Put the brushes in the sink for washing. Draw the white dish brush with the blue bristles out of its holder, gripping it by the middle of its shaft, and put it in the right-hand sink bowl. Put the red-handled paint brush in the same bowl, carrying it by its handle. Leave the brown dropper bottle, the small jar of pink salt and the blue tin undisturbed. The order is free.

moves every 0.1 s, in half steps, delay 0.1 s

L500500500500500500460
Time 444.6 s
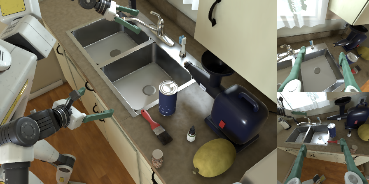C551 R452694400549552570577513437124e419675277 L489699519585552505506498400124e361631551

L506506495501502502460
L514516489501506502460
L527532476501512504500
L537548463503520508460
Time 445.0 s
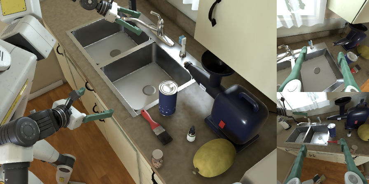C551 R451693399549552570577513437124e419675277 L491702518585553502503499400109e364632552

L541562449506526511460
L543568438506530511472
L535572431506532511500
L522572428507534512500e576534509
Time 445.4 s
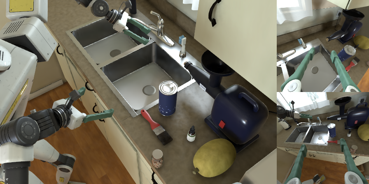C551 R452694400549553570577513437124e419675277 L499715506579560489484503401060e379638557

L510570426507534512500e570526501
L500566423506534513500e566520496
L488564420506536513500e561516493
L478562421506536513500e557508485
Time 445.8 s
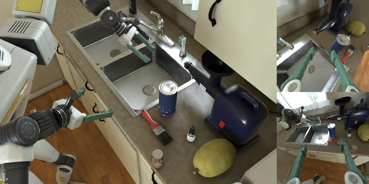C551 R452693400549552570577513437124e419675277 L501730490569568474460505409060e395644557

L469562420506534513500e558504479
L464558419506534511500e557500475
L462558420506534511500e561496467
L464560423504530512500
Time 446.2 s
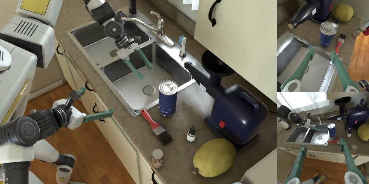C551 R451694400549553570577513437124e419675277 L494743473554575462438505422060e408644552

L473562427504528512500
L479564429503526510500
L489564435505522509500
L497566438503518508500
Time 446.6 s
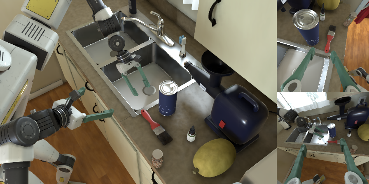C551 R451694400549553570577513437124e419675277 L489756458540580456424502436060e424644542

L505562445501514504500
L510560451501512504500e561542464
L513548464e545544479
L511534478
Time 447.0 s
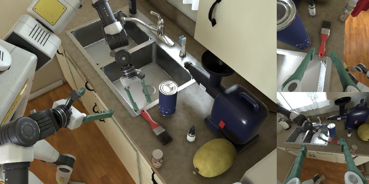C551 R452693399549552570577513437124e419675277 L490769446532583454417500444060e439650531

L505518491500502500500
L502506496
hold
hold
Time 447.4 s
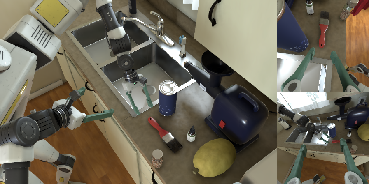C551 R451694399549552570577513437124e419675277 L492773444531583453417500445060e443654528

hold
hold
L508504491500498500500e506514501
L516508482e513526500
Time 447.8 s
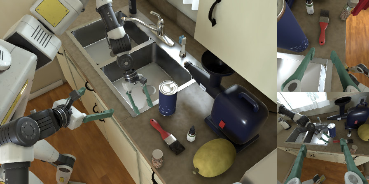C551 R452694400548552570577513437124e419675277 L492773444531583453417500444060e443654529

L524514476500498500500e522526485
L529514472499496498500e523524481
L526518469e523530484
L526516469499496498500e521536488
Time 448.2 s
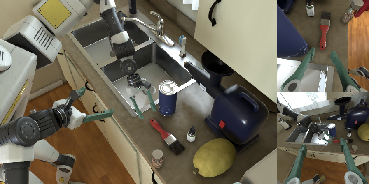C551 R452694400548553570577513437124e419675277 L497776439532583454418500443060e447659526

L528516470e522536485
L528516470500498500500e523528477
L524516473500498500500e519526479
L520516477e516534488
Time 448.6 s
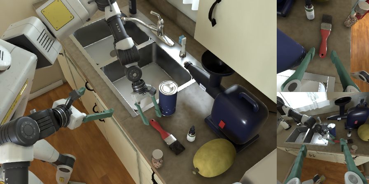C551 R451694400549553570577513437124e419675277 L503780432533583454419500441060e452666522

L515514480e513528490
L512514486
L510512487
L508510488
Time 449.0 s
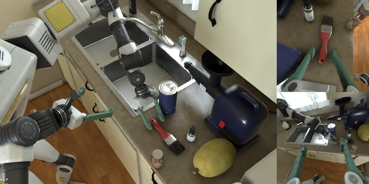C551 R451693400549552570577513437124e419675277 L506783429533583454419500441060e455671519

hold
hold
hold
L500502500500498500490
L500502500500498500490
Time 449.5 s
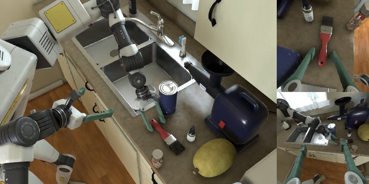C551 R451694400548552570577513437124e419675277 L506783427534582454419500441060e456672518

L500502500500500500490
L503502500500500500460
L503502500500500500490
L500502500500500500460
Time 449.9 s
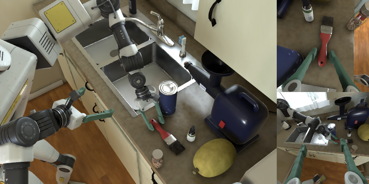C551 R451694400548552570577513437124e419675277 L506783427534582455420500440043e456672517

L500500500500500500470
hold
hold
hold
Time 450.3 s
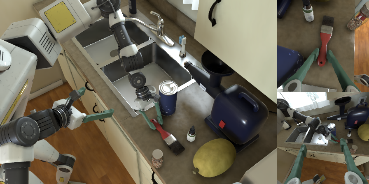C551 R451694400548552570577513437124e419675277 L507784427534583455420500440030e456672517

hold
hold
L497486502
L491470507
L481454521500502500500
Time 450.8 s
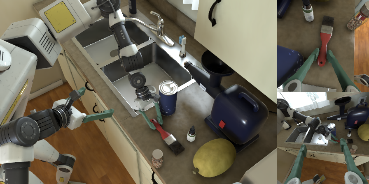C551 R452694400548552570577513437124e419675277 L506783428534583455420500440029e456672518

L469448535
L454458552500504500500
L444474568501506502500
L440484576501506502500
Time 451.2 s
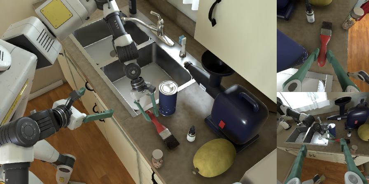C551 R451693399548552570577513437124e419675276 L500773434533583454419500441029e449665527

L439486577501506502500e429514587
L437488578501506502500e420522589
L440488579501506502500e414522584
L446490579
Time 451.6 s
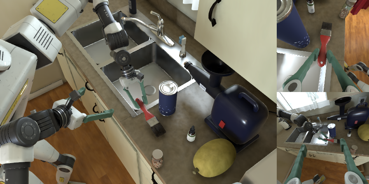C551 R452694400548552570577513437124e419675276 L487770451531583454417500445029e434667545

L450492578501504502500
L456494579501506502500
L464496583
L471498582
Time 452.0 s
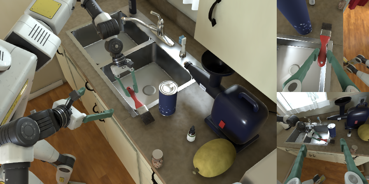C551 R451693400548552570577513437124e419675276 L476768467529583453415500448029e413676562

L479502583
L491506582
L501510581500494500500e438580509
L512514580500482500500
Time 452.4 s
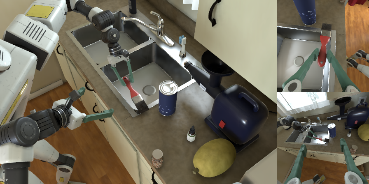C551 R451693400549552570577513437124e419675276 L471768485529583452414500449029e394698569

L518518577501472502500
L525516567503466500500
L527516553502462499500
L527516543500462500500
